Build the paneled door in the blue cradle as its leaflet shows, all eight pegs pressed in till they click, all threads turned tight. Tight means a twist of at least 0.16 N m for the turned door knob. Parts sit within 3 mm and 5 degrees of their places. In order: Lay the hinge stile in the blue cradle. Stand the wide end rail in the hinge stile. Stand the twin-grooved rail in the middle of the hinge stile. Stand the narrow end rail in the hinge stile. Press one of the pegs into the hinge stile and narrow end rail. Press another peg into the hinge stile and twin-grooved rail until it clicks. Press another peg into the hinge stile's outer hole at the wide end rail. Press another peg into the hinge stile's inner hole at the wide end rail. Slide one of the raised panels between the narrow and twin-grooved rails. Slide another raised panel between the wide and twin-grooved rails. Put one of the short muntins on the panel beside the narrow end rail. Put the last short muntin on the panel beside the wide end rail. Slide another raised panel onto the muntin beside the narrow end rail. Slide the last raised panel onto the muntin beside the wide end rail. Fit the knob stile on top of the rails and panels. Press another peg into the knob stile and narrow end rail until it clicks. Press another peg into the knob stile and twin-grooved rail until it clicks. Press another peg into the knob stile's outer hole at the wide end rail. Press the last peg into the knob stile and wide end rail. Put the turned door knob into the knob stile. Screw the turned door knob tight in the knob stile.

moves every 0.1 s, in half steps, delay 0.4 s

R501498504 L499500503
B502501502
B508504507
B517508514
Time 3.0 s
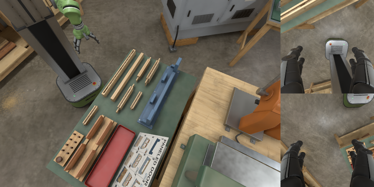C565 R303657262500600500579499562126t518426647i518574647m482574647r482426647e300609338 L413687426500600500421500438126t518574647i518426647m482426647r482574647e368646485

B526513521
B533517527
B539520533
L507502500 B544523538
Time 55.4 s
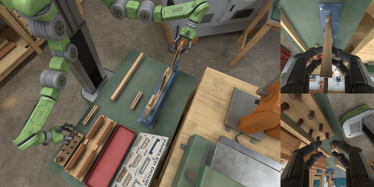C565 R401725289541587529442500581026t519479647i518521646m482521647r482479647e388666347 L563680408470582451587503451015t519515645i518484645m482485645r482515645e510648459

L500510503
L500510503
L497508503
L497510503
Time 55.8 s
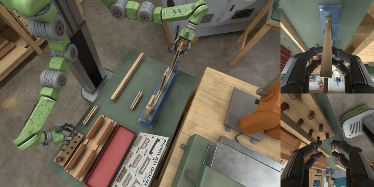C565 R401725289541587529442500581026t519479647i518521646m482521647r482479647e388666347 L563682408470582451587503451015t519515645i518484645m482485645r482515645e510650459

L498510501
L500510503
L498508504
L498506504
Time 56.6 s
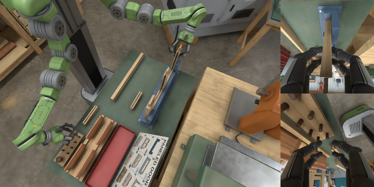C565 R401725289541587529442500581026t519479647i518521646m482521647r482479647e388666347 L563687408470582451587503451015t519515645i518484645m482485645r482515645e510653459

R505522506t500502500i500498500m500497500r500503500 Lt500501500i500499500m500499500r500501500
R505524506t500502499i500498499m500497499r500503499 L500502503t500501500i500499500m500499500r500501500
R504518505t500506498i500492497m500492497r500508497 L500500503t500501500i500499500m500499500r500501500
R503510503t500501500i500499500m500499500r500501500 L500494503t500502500i500499500m500499500r500502500
R500504503t500503499i500495499m500495498r500506498 L501484507t500506500i500495500m500494500r500506500
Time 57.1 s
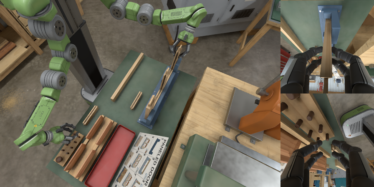C565 R401727290541587529442500581023t519481646i518520646m482519647r482481647e388667347 L563687408470582451587502451017t519516645i518483645m482484646r482516645e510653459

Rt500499501i500503502m500502502r500498502 L503472510t500506501i500494501m500493501r500506501
Rt500502501i500499501m500499501r500502501 L503464513t500505501
Ri500499502m500499502r500501502 L504462512r500503501
Rt500503501i500497501m500497501r500504501 L503468510m500499500
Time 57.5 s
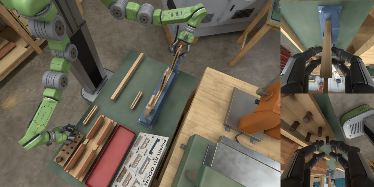C565 R403731290541587529442500581013t519485645i518514644m482513645r482487645e389670348 L563687408470582451587503451022t519518645i518480646m482481646r482519645e510653459

Rt500504500i500496500m500496500r500504500 L502474509t500501500
Rt500505500i500495500m500495500r500506500
Rt500503500i500497500m500495500r500506500 L498494504
Rt500499500i500499500m500495500
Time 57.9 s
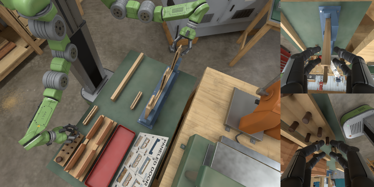C565 R402731290541587529442500581012t519486646i518515646m482513646r482488646e389670348 L564680410470582451587502451033t519524646i518475646m482475647r482524646e511648460

Rt500503498i500494497m500497498r500503498
Rt500508496i500488495m500491495r500509495
Rt500513494i500483492m500486492r500515491
Rt500513495i500483493m500485493r500515492
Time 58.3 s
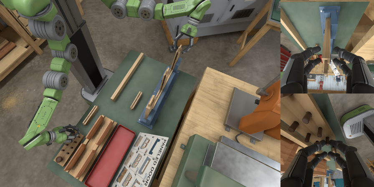C565 R402731290541587529442500581007t519489647i518513648m482508647r482493647e389670348 L565677411470582451587503451034t519525646i518475646m482474647r482525646e511645460

R498488501i500483492
R498474501
R500456503
R500446503
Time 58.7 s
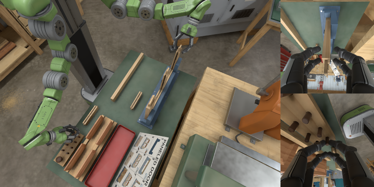C565 R402731290541587529442500581005t519490646i518511647m482506646r482495646e389670348 L565677411470582451587503451034t519525646i518475646m482474647r482525646e511645460

R500450503
R500464503
R498482501
R498494501
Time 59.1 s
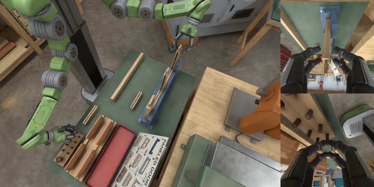C565 R402726290541587529442500582005t519491646i518511647m482506646r482495646e389668348 L565677411470582451587503451034t519525646i518475646m482474647r482525646e511645460

hold
hold
R509492505497498497500 L499502514503500497500
R523484510492494493500 L499508527505498493500
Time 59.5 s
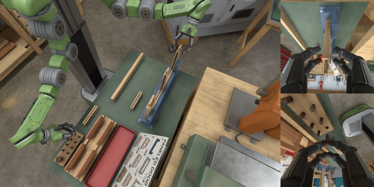C565 R402719290541587529442500581005t519491646i518511647m482506646r482495646e389663348 L565677411470582451587503451034t519525646i518475646m482474647r482525646e511645460

R542472517487488490500 L500514544510498490500
R560462523484484487500 L499522560515498483500
R576454531482482484500 L498526574519498479500
R587452535476480480500 L495532583522498477500
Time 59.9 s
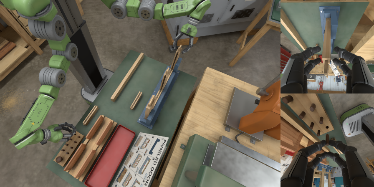C565 R403718290541586529442501581005t519491646i518511647m482506646r482495646e389663349 L565677412470583452587502451034t519525646i518475646m482474647r482525646e511645460

R594452537474478480500e523532548 L491534584525498474500e445516521
R595456539475476482500e521540542 L488536581525496474500e465500510
R596464543475478482500 L485534577525496474500
R598470545473478483500 L481534572524496473500
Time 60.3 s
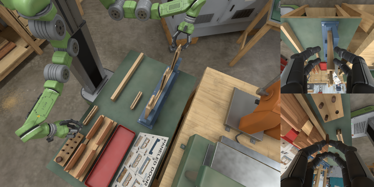C565 R416711294546586523434515574005t519491646i518511647m482506646r482495646e393664357 L565682423481590460588497452034t519525646i518475646m482474647r482525647e505649464

R599476549473478486500 L479532573525498474500
R597482553473478486500 L478532574525498474500
R596488556473480489500 L475530577525498474500
R595494560473482489500 L473528575527498476500
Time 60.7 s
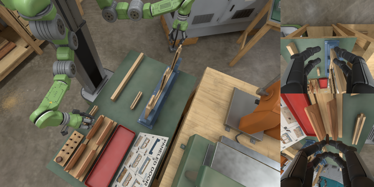C565 R437702302553583514426537557005t519491646i518511647m482506646r482495646e397672367 L564690441500597476588488453034t519525646i518475646m482474647r482525647e492655469

R591498565473482489500 L476524569525498480500
R589502569471480490500 L480518558520498484500
R586504572472480491500 L484512541514500489500
R584506576472480494500 L489510527509500492500
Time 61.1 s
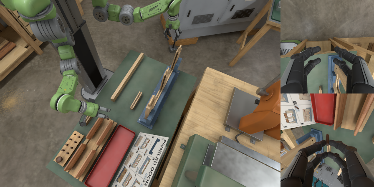C565 R455698312558581508423552538005t519491646i518511647m482506646r482495646e400679376 L561696455518598492586480453034t519525646i518475646m482474647r482525647e477665472

R580508580472482494500 L494504515
R576512585472482494500e493524526 Le502516499
R573514587469480494500
R572516586469480494500
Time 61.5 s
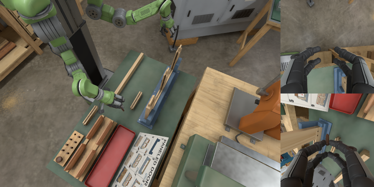C565 R477698328563578499423563512005t519491646i518511647m482506646r482495646e402693381 L556701470533594508583476450034t519525646i518475646m482474647r482525647e466672474

R569518588471482495500 L497500500
R566518591471482495500
R564520592469480497500
R563524591469480497500
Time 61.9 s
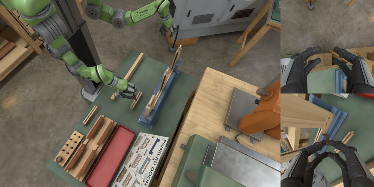C565 R492700343565575492424565490005t519491646i518511647m482506646r482495646e401697386 L556701472534593510583475449034t519525646i518475646m482474647r482525647e464674474

R564526589468480495500
R564532589468480495500
R564534589468480495500
R564536589466482496500
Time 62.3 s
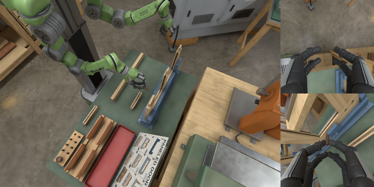C565 R507704362569571485429561466005t519491646i518511647m482506646r482495646e401698388 L556701472534594510583475449034t519525646i518475646m482474647r482525647e464674474

R563538588466482496500
R563540585468482495500
R565544584469482497500
R564544579468482498500
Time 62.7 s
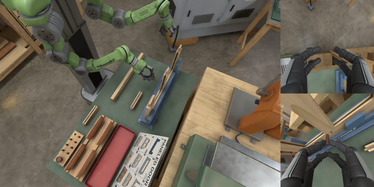C565 R523710383573564478438550440005t519491646i518511647m482506646r482495646e406699391 L556701472534594510583475449034t519525646i518475646m482474647r482525647e464674474

R558540572469484497500
R547534562476486496500
R534524545483490498500
R521516526489494499500
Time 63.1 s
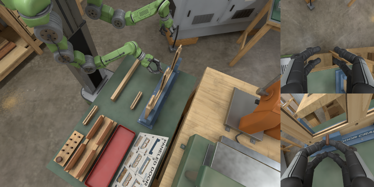C565 R537719401577557472447534422005t519491646i518511647m482506646r482495646e416698396 L556701472534594510583475449034t519525646i518475646m482474647r482525647e464674474

R510506512493496498500
hold
hold
hold
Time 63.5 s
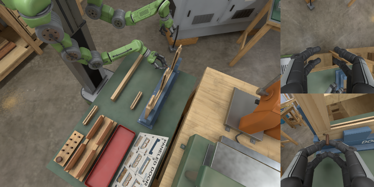C565 R548726414581551469455520413005t519491646i518511647m482506646r482495646e426696403 L556702472534594510583475449034t519525646i518475646m482474647r482525647e464674474

hold
hold
R497500497
L497498497
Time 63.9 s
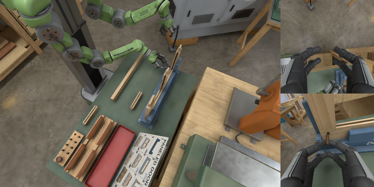C565 R549727416582549469456517412005t519491646i518511647m482506646r482495646e427695404 L556701472534594510583475449034t519525646i518475646m482474647r482525647e464674474

hold
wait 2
R497498497
R499500496501500502500
R502500496
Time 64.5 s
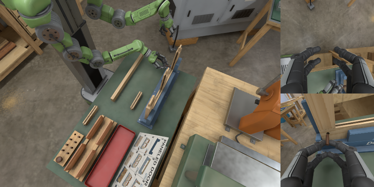C565 R549727415582549469457517412005t519491646i518511647m482506646r482495646e427695404 L556701472534594510583475449034t519525646i518475646m482474647r482525647e464674474

R506498495
R508498494
R508500494
R508500494
R508498494
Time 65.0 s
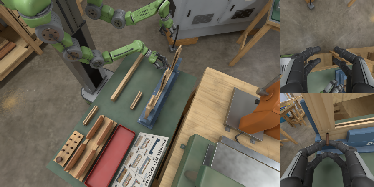C565 R550728415581550470456517412005t519491646i518511647m482506646r482495646e428695403 L556701472534594510583475449034t519525646i518475646m482474647r482525647e464674474

R508496494
R508498494
R506498495
R503498497
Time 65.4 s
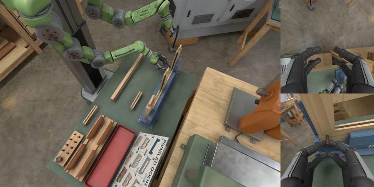C565 R552728414581550470456517412005t519491646i518511647m482506646r482495646e429694403 L556701472534594510583475449034t519525646i518475646m482474647r482525647e464674474

hold
R499498498
hold
Rt500510495i500486494m500488494r500512494
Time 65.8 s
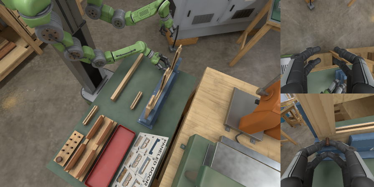C565 R554728412581550470456517412005t519491646i518511647m482506646r482495646e431694404 L556701472534594510583475449034t519525646i518475646m482474647r482525647e464674474

Rt500504498i500495498m500495498r500505498
R500498497t500499500i500501500m500501500r500499500
Rt500499500i500501500m500501500r500499500
R499498498t500498500i500501500m500502500r500498500
R494500502t500498500i500502500m500502500r500498500
R491498505t500495500i500505500m500506500r500495500
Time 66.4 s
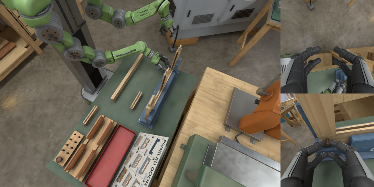C565 R554728412581550470456517412005t519491646i518511647m482506646r482495646e431694404 L556701472534594510583475449034t519525646i518475646m482474647r482525647e464674474

R488498504t500496500i500504500r500493500
R487498506t500498500i500501500m500505501
R488500504r500496501
R490498503t500501500i500498500m500500501r500500501
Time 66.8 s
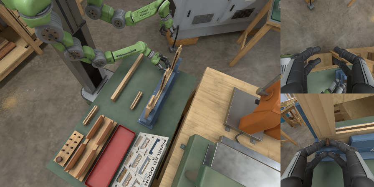C565 R554728412581550470456517412010t519488647i518514647m482509646r482493646e431694404 L556701472534594510583475449034t519525646i518475646m482474647r482525647e464674474

R488496502t500505500i500494500m500495500r500504501
R488496502m500494500r500505500
R491496502t500505500i500494500m500494500r500506500
R493498501t500505500i500494500m500494500r500506500
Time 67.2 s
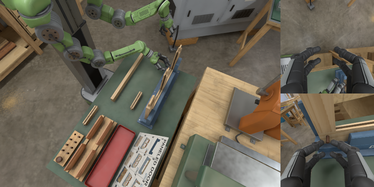C565 R552728414581550470456517412017t519484647i518517647m482514646r482487646e430694404 L556701472534594510583475449034t519525646i518475646m482474647r482525647e464674474

R499498498t500505500i500494500m500494500r500506500
R505498496i500497499m500498499r500502499
R508498494t500504498i500493497m500492497r500508497
R508500494t500508496i500488494m500487494r500513494
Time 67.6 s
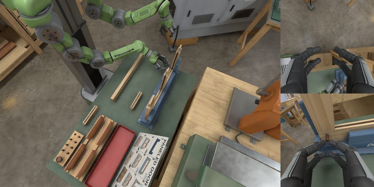C565 R550727414581550470456518412006t519490647i518511647m482510647r482490647e428695403 L556701472534594510583475449034t519525646i518475646m482474647r482525647e464674474

R509498492t500506497i500490496m500489495r500511495
R511498491
R515498490
R518498488
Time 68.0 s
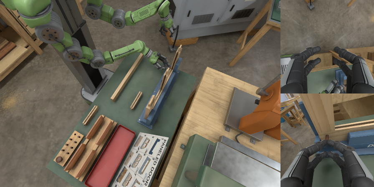C565 R551727414581550470456517412000t519494647i518507647m482506647r482493647e429695403 L556701472534594510583475449034t519525646i518475646m482474647r482525647e464674474

R520498486500502500500
R500500497
R499500498
hold
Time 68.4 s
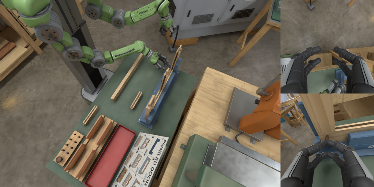C565 R552727413581550470457517412000t518494646i518506646m482506647r482494647e430694403 L555701472534594510583475449034t519525646i518475646m482474647r482525647e464674474

Rt500506498i500489496m500488495r500512495
Rt500507497i500488495m500487494r500513494
Rt500508496i500487494m500486493r500515493
R500496497t500509496i500485493m500485492r500516492
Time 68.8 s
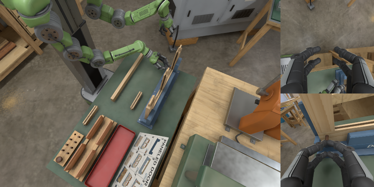C565 R551727413581549469456517412000t518494646i518506646m482506647r482494647e430694404 L555701472534594510583475449034t519525646i518475646m482474647r482525647e465674474

R494494499t500510496i500484493m500483492r500517492
R483490501503500500500t500511495i500483492m500482491r500518491
R468484498506502501500
R452480485510504502500t500509496i500485493m500485492r500516492
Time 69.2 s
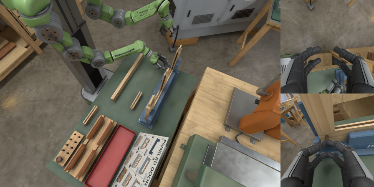C565 R552727413581549469456517412000t518495646i518506646m482506647r482494647e430694404 L555701472534594510583475449034t519525646i518475646m482474647r482525647e465674474

R444476466517508505500t500501498i500496496m500495496r500505496
R440476445523512507500t500492500i500507499m500507499r500493499
R440474425529514507500t500489500i500511500m500511500r500489500
R441476414529518507500r500490501
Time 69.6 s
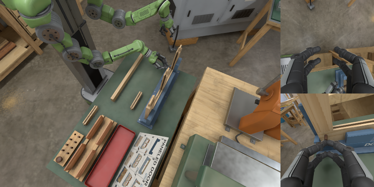C565 R548726413581550469455519412000t518495646i518506646m482505647r482495647e426696403 L556702472534594510583476449034t519525646i518475646m482474647r482525647e465674474

R440478410530520509500t500495501
R439480408530520509500
R439482408530522509500
R439486408530522509500
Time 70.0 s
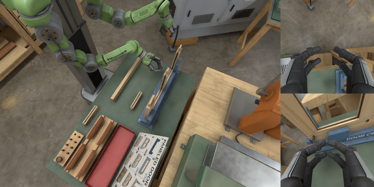C565 R538722405577557472450528418002t518490646i518508645m482508645r482492646e416698396 L556701472534594510583475449034t519525646i518475646m482474647r482525647e464674474

R437488407530522509500
R436488405530524509500
R436490408529524507500
R434492409528524509500
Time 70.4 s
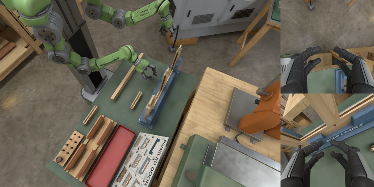C565 R523717384569569477436543437018t518483647i518517646m482517647r482484647e407699391 L556701472534594510583475449034t519525646i518475646m482474647r482525647e464674474

R433490410528526509500
R430488413526526507500
R425488414526524507500
R424488415526524507500
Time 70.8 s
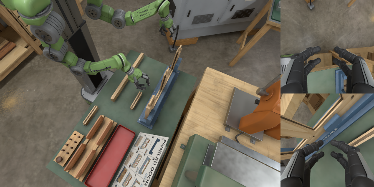C565 R510715365562577483425551459018t518483647i518517646m482517647r482483647e402698388 L556701472534594510583475449034t519525646i518475646m482474647r482525647e464674474

R422486419525524508500
R420486423525524508500
R417486426523524507500
R414486428523524507500
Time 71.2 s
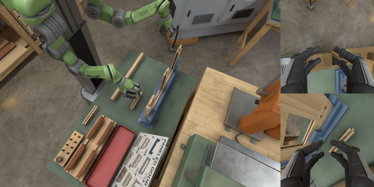C565 R495713347556582489417554483018t518483647i518517646m482517647r482483647e400697387 L556701472534594510583475449034t519525646i518475646m482474647r482525647e464674474

R411486431523524507500
R409486432523524507500
R409488435523522507500
R406492437523522507500
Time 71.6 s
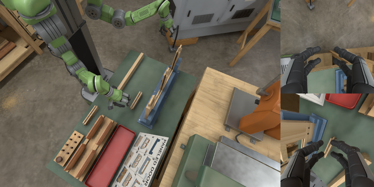C565 R478710331551586496414551507018t518483647i518517646m482517647r482483647e402694383 L556701472534594510583475449034t519525646i518475646m482474647r482525647e464674474

R405496440523522507500
R404502441523522507500
R402506443523524507500
R402512445525524508500
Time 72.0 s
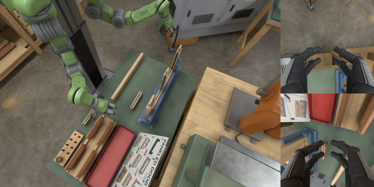C565 R459707317548588503416545530018t518483647i518517646m482517647r482483647e402690376 L556701472534594510583475449034t519525646i518475646m482474647r482525647e464674474

R402518448523522510500
R403524450522522508500
R404530451522522508500
R408536453522522511500
